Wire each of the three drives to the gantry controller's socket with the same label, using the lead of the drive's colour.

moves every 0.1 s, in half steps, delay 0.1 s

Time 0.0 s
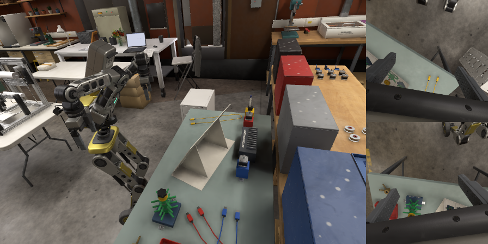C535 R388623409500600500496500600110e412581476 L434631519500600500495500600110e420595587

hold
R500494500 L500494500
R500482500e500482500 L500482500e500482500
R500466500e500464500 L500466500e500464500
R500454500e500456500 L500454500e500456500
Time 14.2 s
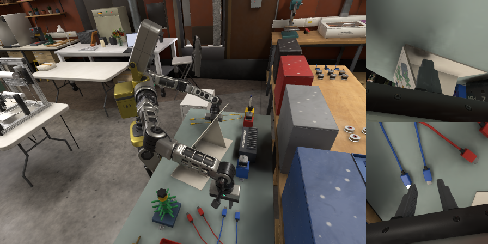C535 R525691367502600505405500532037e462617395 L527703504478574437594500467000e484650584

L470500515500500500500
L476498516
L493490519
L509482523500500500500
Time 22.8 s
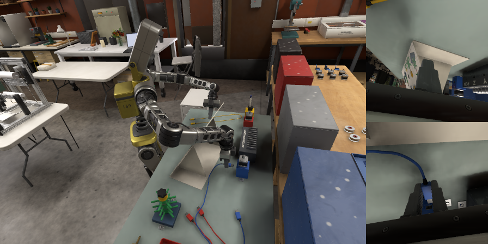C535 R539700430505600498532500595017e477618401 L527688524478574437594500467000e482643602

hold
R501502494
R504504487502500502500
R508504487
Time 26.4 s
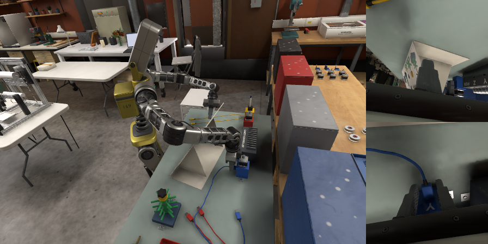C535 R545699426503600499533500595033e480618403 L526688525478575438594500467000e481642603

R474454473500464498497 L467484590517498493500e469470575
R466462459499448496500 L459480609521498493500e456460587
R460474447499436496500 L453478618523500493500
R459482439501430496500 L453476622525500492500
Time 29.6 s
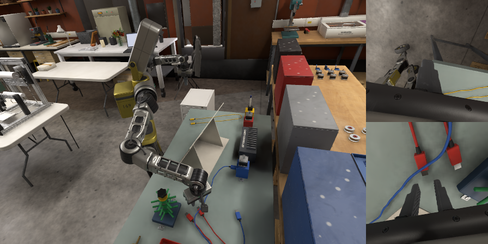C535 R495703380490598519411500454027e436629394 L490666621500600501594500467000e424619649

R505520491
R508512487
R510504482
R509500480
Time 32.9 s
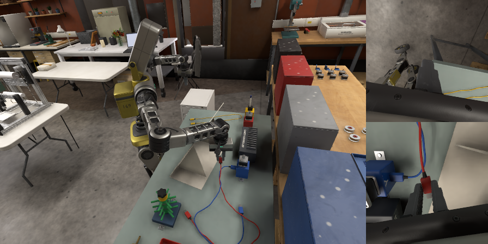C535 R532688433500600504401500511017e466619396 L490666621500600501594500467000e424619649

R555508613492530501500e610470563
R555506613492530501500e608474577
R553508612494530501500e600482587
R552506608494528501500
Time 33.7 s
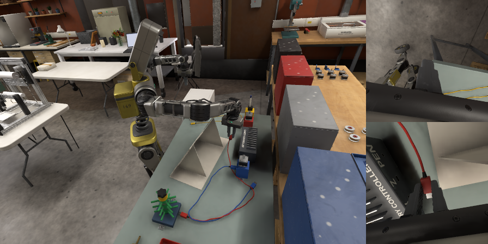C535 R555692481496600494415500552017e508613432 L490666621500600501594500467000e424619649

R547502602498534502500e537510618
R544498597500538500500e526514611
R541494585500542498500e514520599
R531494572503546493500e507512576
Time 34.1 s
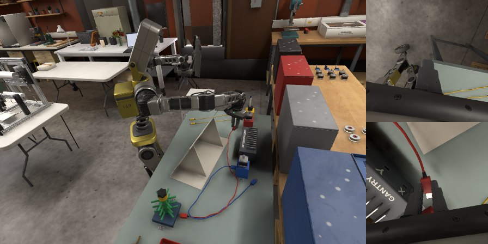C535 R565692503493600494432500573017e516616457 L490666621500600501594500467000e424619649

R523492563507548491500
R518494552506548489500
R513498545506550487500
R508506541506550485500
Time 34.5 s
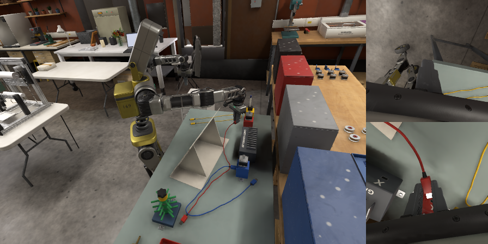C535 R569691516498600499463500593017e517618470 L490666621500600501594500467000e424619649

R504510540504550483500
R503518536501552482500
R502522530501554482500e499496522
R501528524500550484500
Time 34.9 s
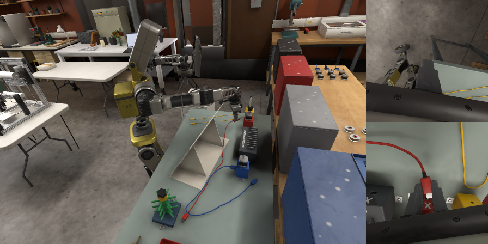C535 R570694524511599499501500600017e517618473 L490666621500600501594500467000e424619649

R503526520500544486500
R502522514499532490500
R501514508499520492500
hold
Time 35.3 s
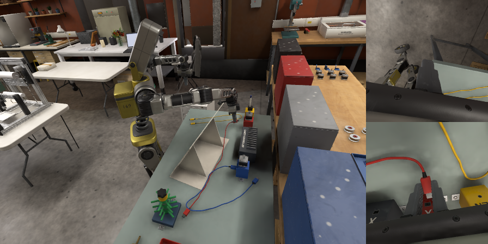C535 R570699528519598494529500596017e516619479 L490666621500600501594500467000e424619649

hold
hold
R500508500
R500518500
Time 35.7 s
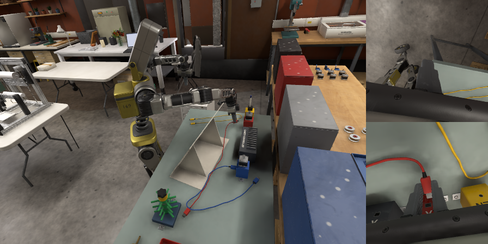C535 R571699528520598494531499595017e516620480 L490666621500600501594500467000e424619649

R498522500
R500520500500502500510
R500512500
R500506502
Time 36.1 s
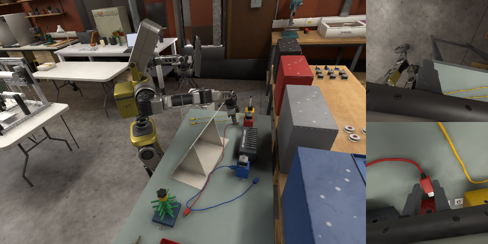C535 R570704528520598494532500595027e516622480 L490666621500600501594500467000e424619649

R500508500
R500514500
R500516500498500500491
R500522498
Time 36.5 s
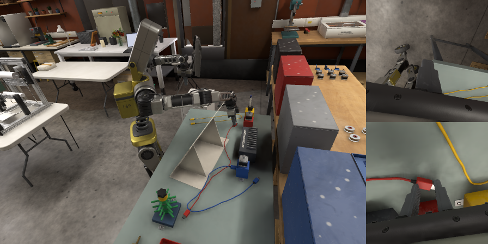C535 R570704528520598494532500595027e516624481 L489666621500600501594500467000e424619649

R500524500
R500524502502498502482
hold
R498522500500500502500
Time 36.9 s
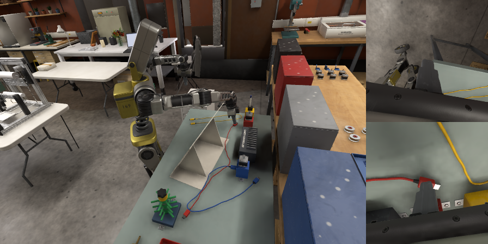C535 R571704528520598493532500595000e516624482 L489666621500600501594500467000e424619649

R498516500
R498508500
R498492500
R498476500e501474494
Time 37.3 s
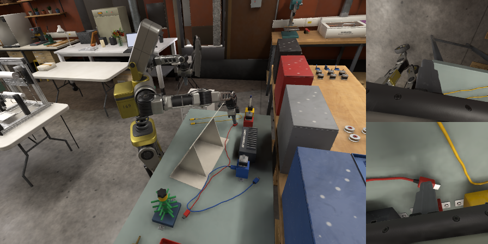C535 R571704528519598493532500595000e516624482 L490666621500600501594500467000e424619649

R500470498
R500478498
R500490500
hold
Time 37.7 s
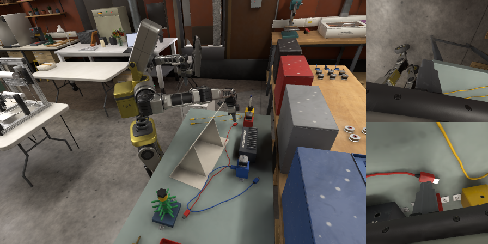C535 R570699528520598493532500595000e516620480 L490666621500600501594500467000e424619649

hold
R500500500
R500500500500500500532
R500502500498494500500
R500502500498484500500
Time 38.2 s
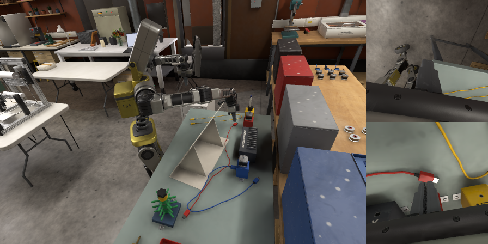C535 R570699528519598493532500595019e516620480 L490666621500600501594500467000e424619649

R500502500496470499500
R502502498492460499500
R500502500492454499500
R500502500492452499500
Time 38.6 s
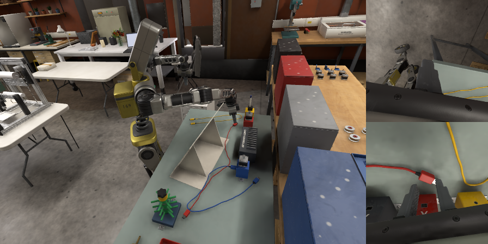C535 R571700528521598494512504599032e516620479 L490666621500600501594500467000e424619649

R500502498492452499500
R500502500490452499500
R500502500492454499500e499494496 Le500500502
R500506500492458499500
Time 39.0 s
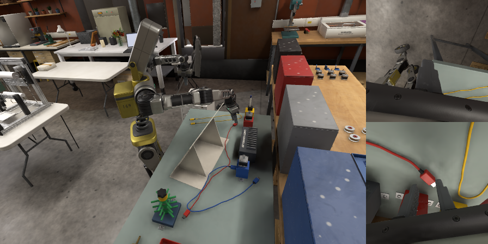C535 R571700528524597496475510596032e517620477 L490666621500600501594500467000e424619649

R500516498496474501500
R500528498498490500500
R502528500
R498526502
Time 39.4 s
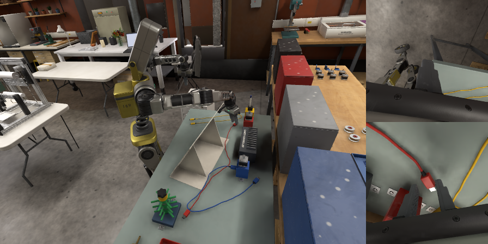C535 R571703528525597497456514589032e517621477 L490666621500600501594500467000e424619649

R498514500500500500500
hold
R500500500
R500500500500500500468
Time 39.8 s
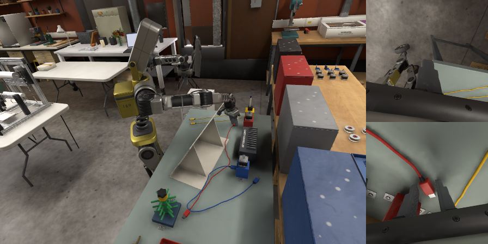C535 R570707528525597497455514588032e516623478 L490666621500600501594500467000e424619649

hold
hold
hold
hold
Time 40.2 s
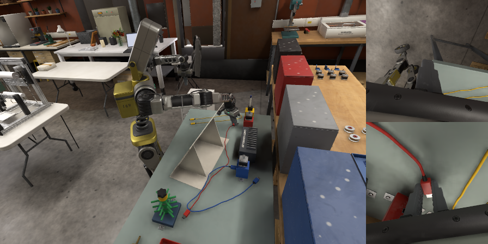C535 R570706528525597497455514588017e516623478 L490666621500600501594500467000e424619649

hold
R500488500
R500472500502504502500
R502464502507520503500
R501468504511536504500
R501480504513540504500e502486500
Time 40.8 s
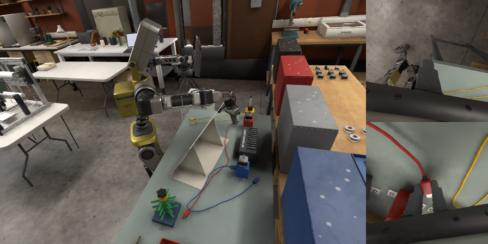C535 R570702528524597498461512591017e517621476 L490666621500600501594500467000e424619649

R500490502513536504500
R500496502510530503500
R500498500508528501500
R500500500504534499500
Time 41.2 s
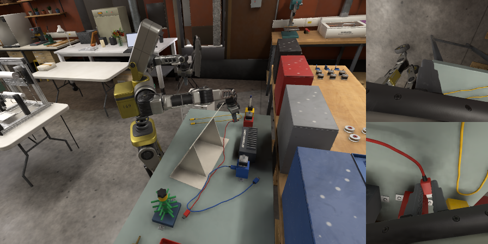C535 R571699528520598500487502599017e517619476 L490666621500600501594500467000e424620649

R500500500502540500500
R500502498502542500500
R501504496500540500500
R500504498500530500500
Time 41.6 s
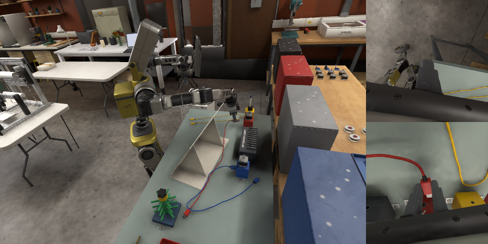C535 R571699528520598497516500599017e517619478 L490666621500600501594500467000e424619649

R500502500500520500500
hold
hold
hold
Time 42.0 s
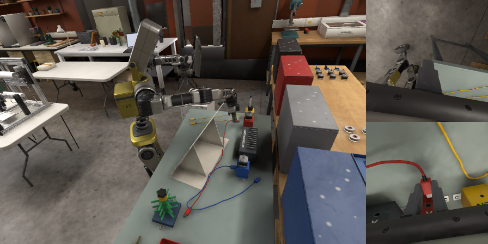C535 R571699528519598493532500595017e516620480 L490666621500600501594500467000e424619649

R507498493494500501500
R514498486490502503500
R516500484490502503500
R516500484492500503500
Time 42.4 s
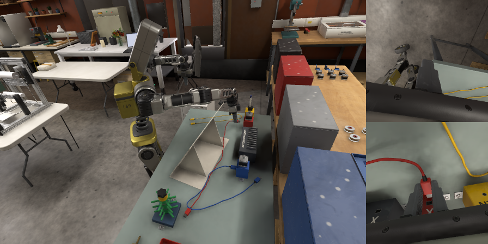C535 R572699526518598490532504595017e516622482 L490666621500600501594500467000e424619649

R517498489
R515498494
R512500496
R510500497
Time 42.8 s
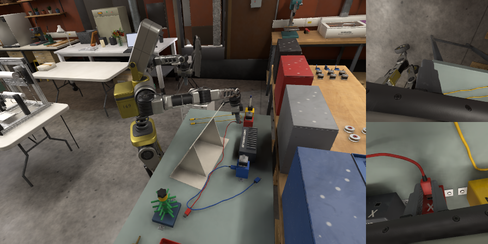C535 R576699524517598486532508594017e515624485 L490666621500600501594500467000e424619649

R512500496
R513500494
R517498493500500498500
R519498493497500494500
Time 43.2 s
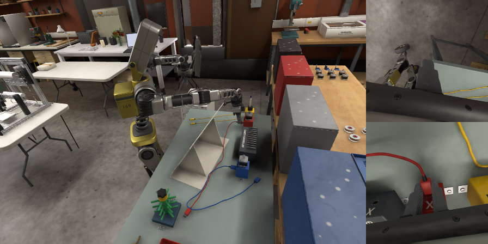C535 R577699523516598487532508594017e514626487 L490666621500600501594500467000e424619649

R521498493497500492500
R523498491
R525498490499500492500
R527498490
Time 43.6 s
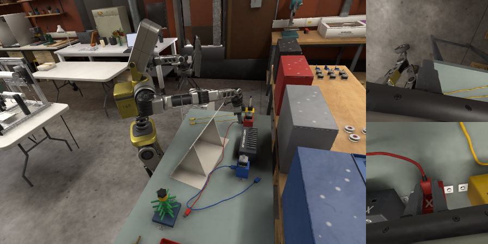C535 R579699523517598486532508594017e513627490 L489666621500600501594500467000e424619649

R527498490
hold
R513498494
R506498497502500498500
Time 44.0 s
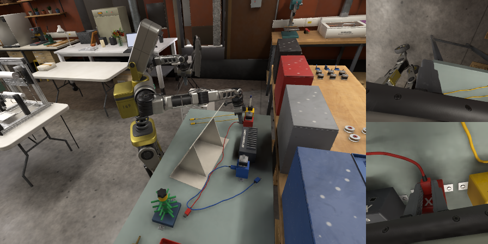C535 R580699522517597485532508594017e513628491 L489666621500600501594500467000e424619649

R500498500502500500500
R494498501500500502500
hold
R494498501
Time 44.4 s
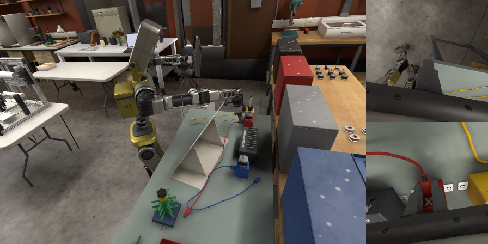C535 R580699522518597486532508594017e514627488 L490666621500600501594500467000e424620649

hold
hold
R494498501500500502516
hold
R496498501
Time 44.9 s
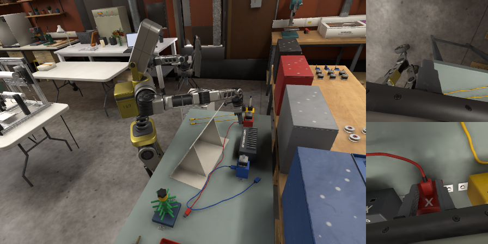C535 R579699523517598486532508594033e514627488 L490666621500600501594500467000e424619649

hold
R500500500
hold
hold
R496486503
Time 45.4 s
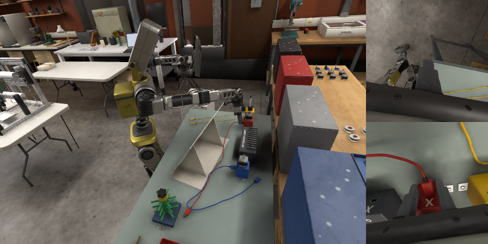C535 R579699523517598486532508594033e514626488 L490666621500600501594500467000e424619649

R492472499e508464483
R487456482502498502500e513448454 Le500498502
R482446460505494505500e517444425
R483446436505492509500e511450407
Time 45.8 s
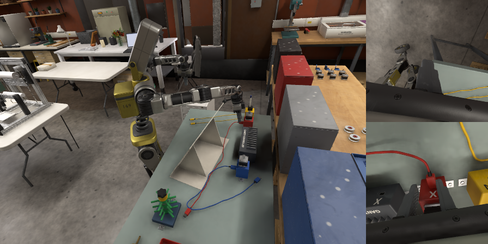C535 R577692520516598487531507595033e516620483 L490666621500600500594500467000e424619649

R488450419506490513497e503458409 Le500494500
R499456407506488513500e497470413
R506460400506488513500e493478422
R509470398506488511500
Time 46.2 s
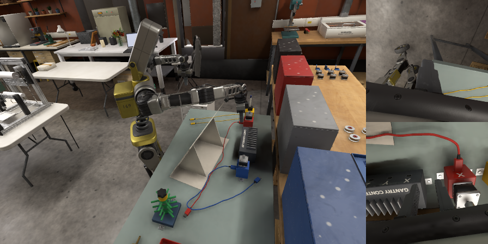C535 R575681502509599493522505597030e517610463 L490666621500600500594500467000e424619649

R511476397503488510500
R509484394503486506500
R506490390503482504497
R501494385503480504500e479498436
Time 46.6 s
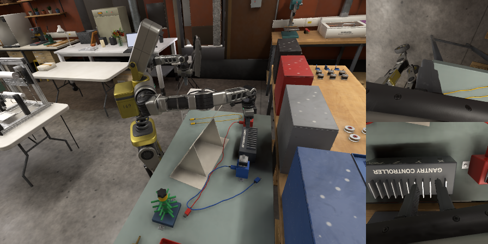C535 R577676479503600497512503599030e514609447 L490666621500600500594500467000e424619649

R498500379503478504500
R498502379502478502500
R497506383502478502500
R496508389500478502500
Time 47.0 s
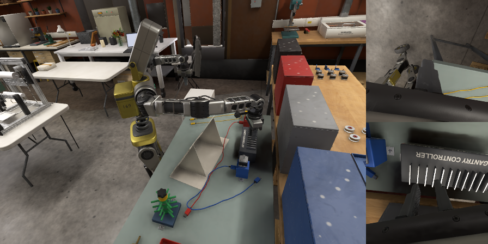C535 R577676452502600500495500600027e508610433 L490666621500600500594500467000e424619649

R494510390500478502500
R492514388500478500500e486510472
R489518382498476500500
R483520385498474500500
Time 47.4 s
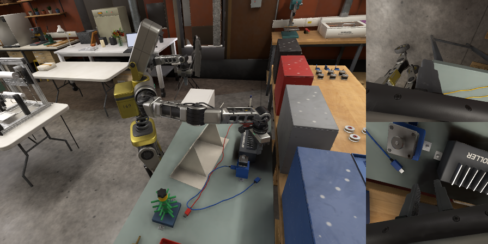C535 R576679428501600501478500598027e504613425 L490666621500600501594500467000e424619649

R476524392500474500500
R462528405500472500500
R448532419498472500500
R436536439498472500500
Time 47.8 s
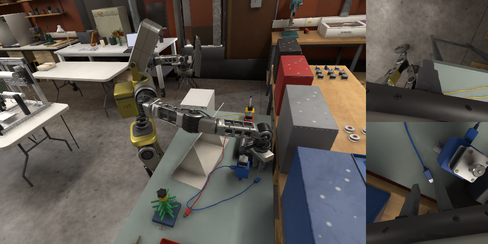C535 R569685405500600500459500591027e500617419 L490666621500600501594500467000e424619649

R433536457500474500500e439500444 Le500502500
R446528476500482500500
R466516489500490500500
R483508496
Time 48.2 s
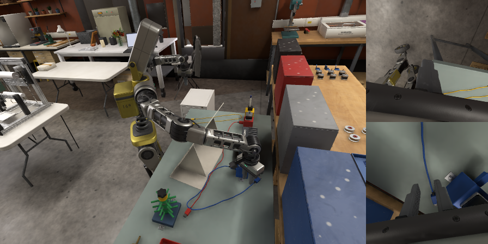C535 R556691397501600500445500583027e488618408 L490666621500600501594500467000e424619649

R496502499500498500500
hold
R500500500
R500502500
R500510500
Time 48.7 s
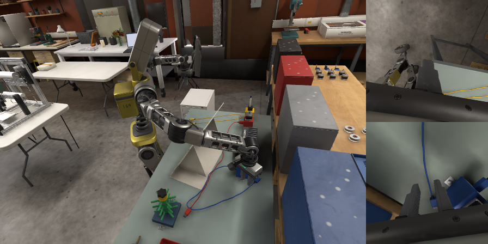C535 R555692396501600500443500582027e485618406 L490666621500600501594500467000e424619649

R500520500500502500500
R500534500
R502546500
R502550500500502500500
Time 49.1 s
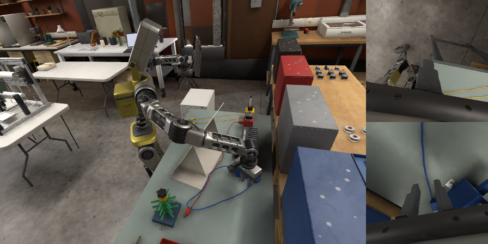C535 R555696396500600500444500583027e486620407 L490666621500600501594500467000e424619649

R500548500
R500538500500502500500
R500526498
R500514500
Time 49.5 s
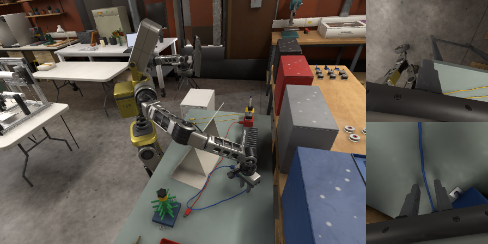C535 R555706396500600500445500584027e489624409 L490666621500600501594500467000e424619649

hold
hold
R500500500500500500473
hold
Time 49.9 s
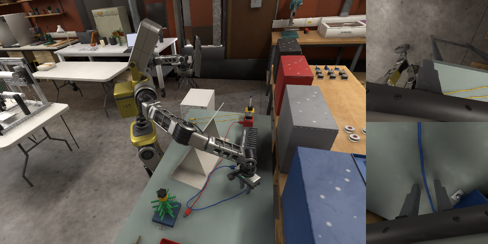C535 R555708396500600500445500584027e490625410 L490666621500600501594500467000e424619649

hold
hold
R500500498
R493496495
R484492490
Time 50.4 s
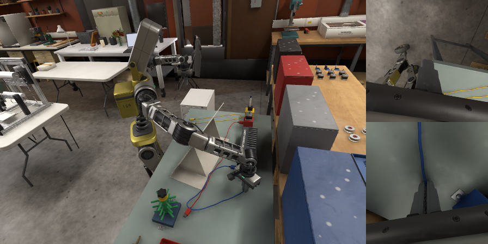C535 R555708396500600500445500584003e490625410 L490666621500600501594500467000e424619649

R471494480500498500500
R458498474500496500500
R453500468500494500500
R453500468500494502500
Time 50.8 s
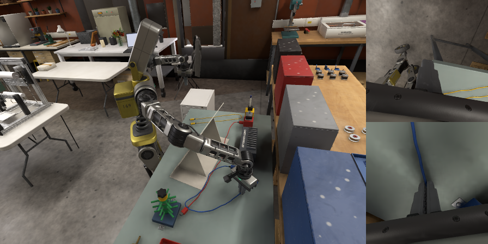C535 R549707392500600500444500583003e484623405 L490666621500600501594500467000e424619649

R453502468500496502500
R455502470500496500500
R464500477500496500500
R478500485
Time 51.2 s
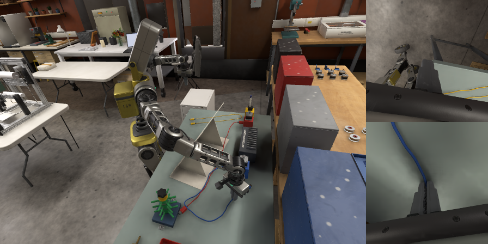C535 R539707385500600500441500581003e475622400 L490666621500600501594500467000e424619649

R489500494
hold
hold
hold
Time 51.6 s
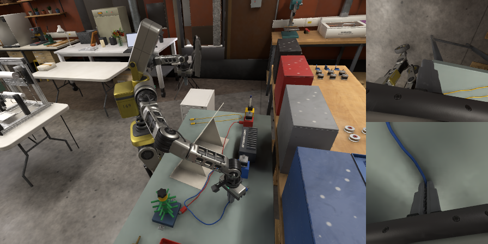C535 R536707383500600500440500580003e472622399 L490666621500600501594500467000e424619649

R500500500500498500531
hold
hold
hold
R500496500
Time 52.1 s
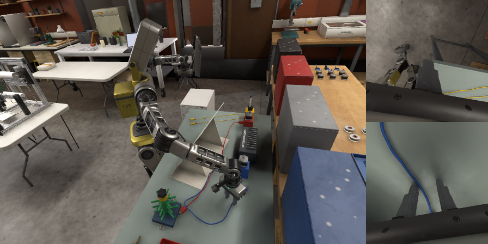C535 R536707383500600500439500579034e472622399 L490666621500600501594500467000e424619649

R500486500
R507470505
R520456511500502500500
R538454523
